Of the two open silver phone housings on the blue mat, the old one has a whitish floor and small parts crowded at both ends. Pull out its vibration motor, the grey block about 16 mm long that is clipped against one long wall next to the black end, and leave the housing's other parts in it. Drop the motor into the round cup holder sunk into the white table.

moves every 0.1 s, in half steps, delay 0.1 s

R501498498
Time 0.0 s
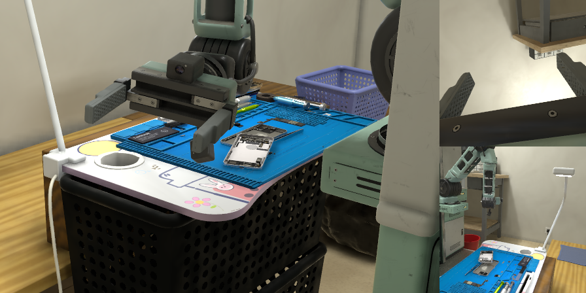C519 R483555427467507406594512468110e511466480

R504500506504498502500
R507504517510496503500
R515508538519490502500
R522512560529486505500
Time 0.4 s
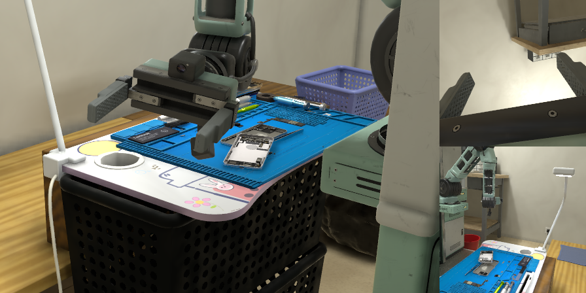C519 R484555429469511406594514470110e512465480

R528516576535482506500
R532518582539480507489
R532518582539480507500
R531518584539480507479
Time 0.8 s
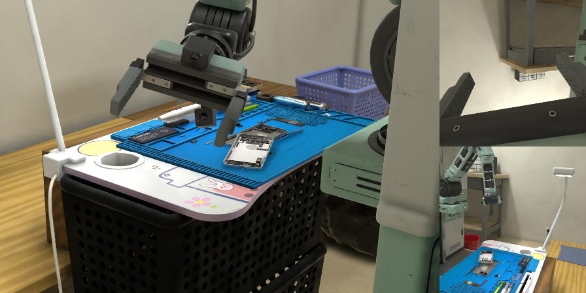C519 R489558443479530407596523485110e518460478

R529520583539480507500
R529520583537480507490
R530520585539480507500
R530520585539480507490
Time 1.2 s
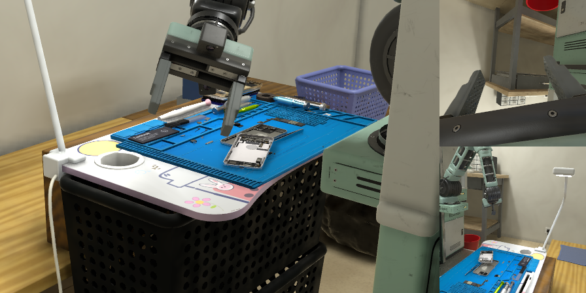C519 R495562459488551415596529504079e523456476

R530520585539480507500
R528520585539478507491
R527520586537478507500
R527522586539480506490
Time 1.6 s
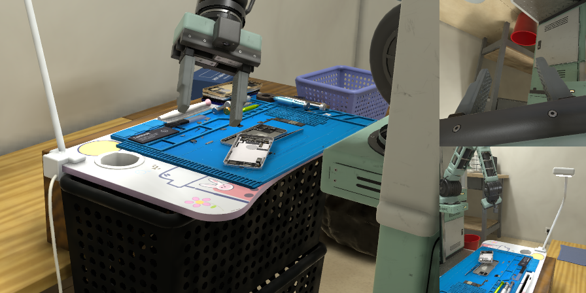C519 R500566476496571429592530524060e526455475

R527522586539480507500
R529522587539480507490
R528524589537478507500
R527524588539478507490
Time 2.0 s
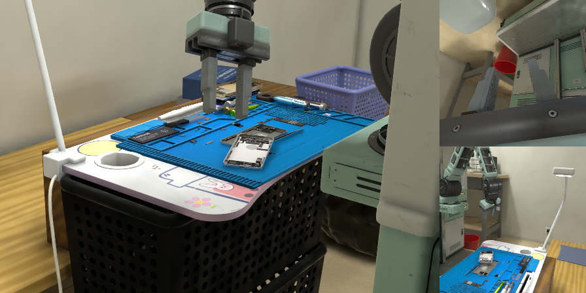C519 R505570492500586448586526543040e528454474

R527526588539478507500
R526526585539480507492
R526528585537478507500
R525528587537478507500
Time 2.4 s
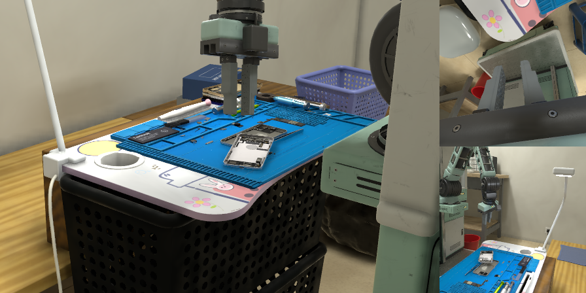C519 R510575509501596471578518560022e529454476

R526530585537476507500
R524534585537478507500
R522538579537476507500
R520544578538474505500
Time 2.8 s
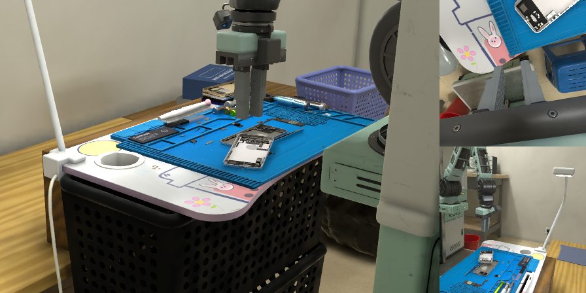C519 R514582526500600493567505574022e530455479

R520552569528474502500
R520564560512476497500
R517562544503482495500
R508554524
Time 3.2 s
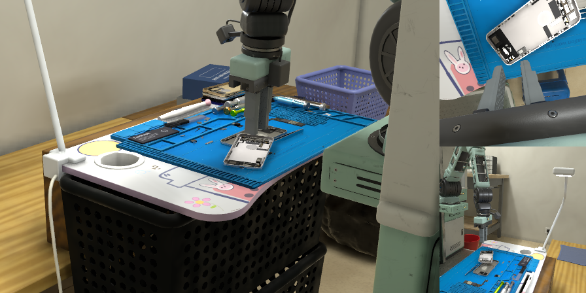C519 R518592539499600507554494584022e531461488

R503532508
R500514500500500500500
hold
hold
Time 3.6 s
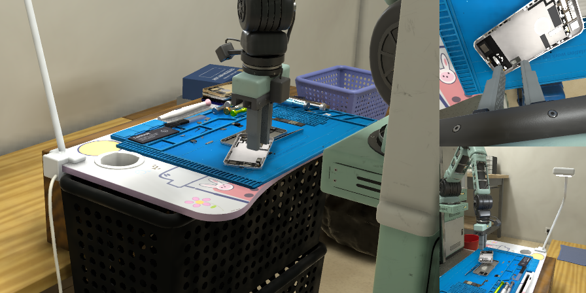C519 R519598541500600507552494585022e529466494

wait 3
R501496498
hold
R501496498
hold
hold
R497506507
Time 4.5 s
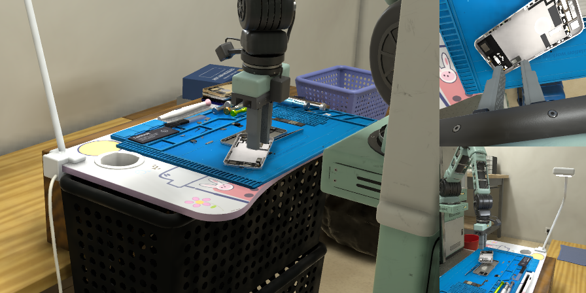C519 R519598541500600507552494585022e529466494

R493516514
R493528514
R497530507
R499526502
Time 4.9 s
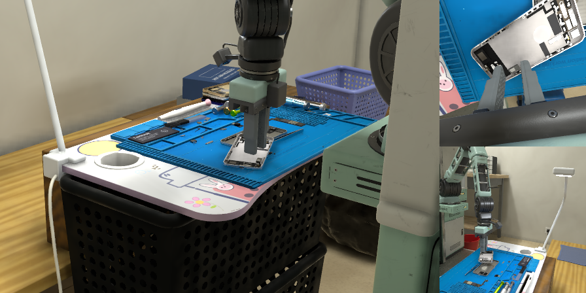C519 R518602543500600507552494585022e528469497

R502518501
R502510501
R500504500
hold
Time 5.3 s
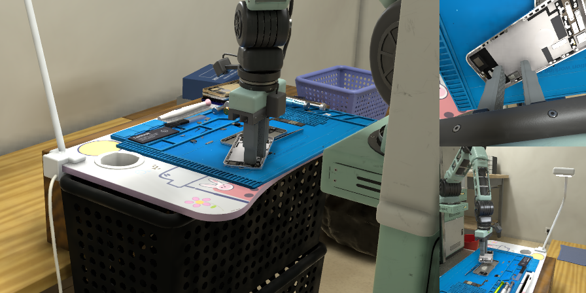C519 R518605543500600507552494585022e527472499

hold
R501500498502500501494
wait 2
R500500500500502500494
hold
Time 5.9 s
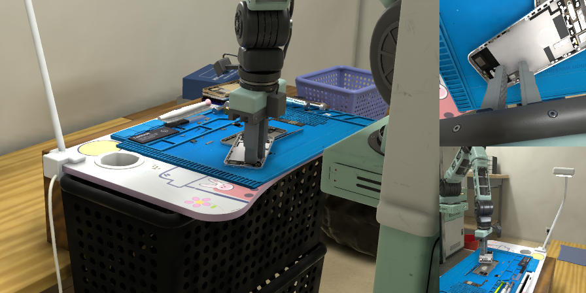C519 R518605543500600508552493585017e528472499

R501500498500500500495
R501500498496500494500e476508495
R501500498488500483495e447520490
R498500499483502474504
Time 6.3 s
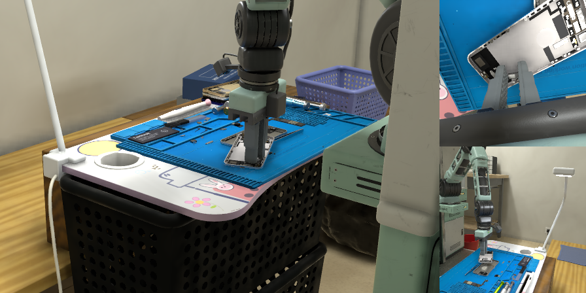C519 R518605543501600507552494585015e527472499

R499500497482502469500
R499496497484502473500
R499490497
R501480498
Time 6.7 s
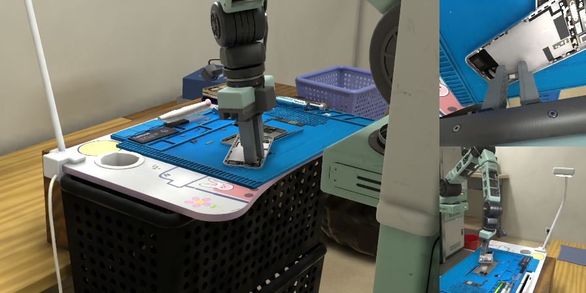C519 R518605543518598496552494585015e514478497

R502466496
R500468496
R499480497
R501492498
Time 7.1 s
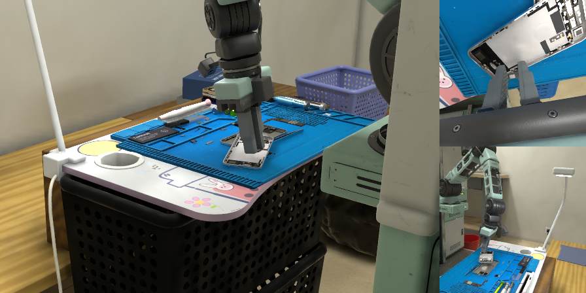C519 R518601543520598495552494585015e514476494

hold
hold
R491496500505506503500
R479496501510512507500
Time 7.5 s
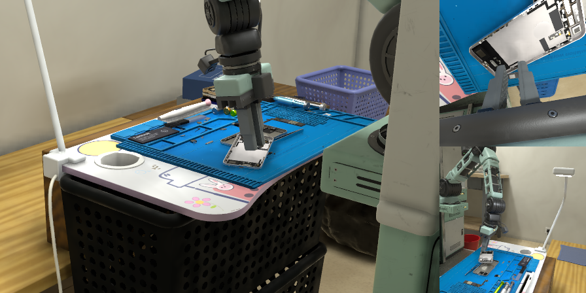C519 R518600543520598495552494585015e514475494

R466492501518520513500
R457492502524526516500
R452490504524530518500
R450490503524532520500
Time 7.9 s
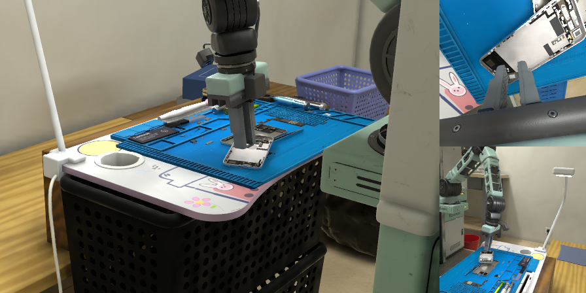C519 R512599544513599502562490578015e513473491

R450490503521532521500
R451492501520532523500
R452492504517534524500
R452494504516534523500
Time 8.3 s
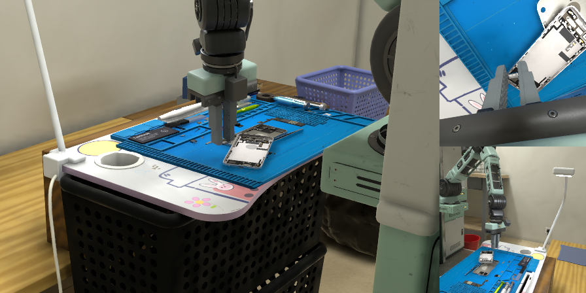C519 R503598544502599515578490561015e513470487

R450494503511536523500
R453496502509536522500
R452496499508536524500
R452496499507538523500
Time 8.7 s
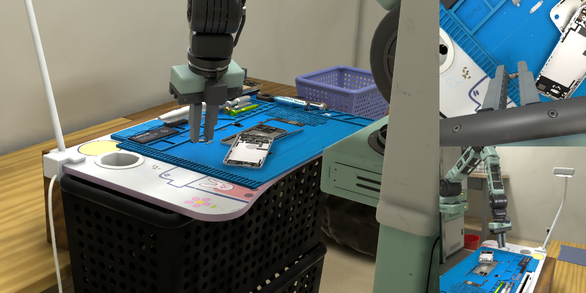C519 R493597545491597524591498541015e513469486

R452496499503538521500
R453496502499538520500
R453498500498538519500
R454498498496540518500
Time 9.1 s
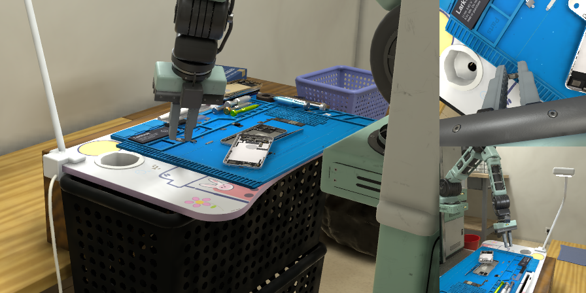C519 R484597545484594529598511517015e512469486

R453498497492540516500
R453498497489540515500
R455498496487540514500
R455498496486540511500
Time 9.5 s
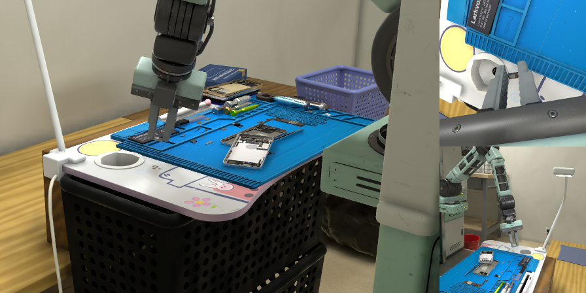C519 R475597545482594529597522491015e506472483

R457498497485540508500
R455500496484538506500
R458506495482538505500
R461512494481540502500
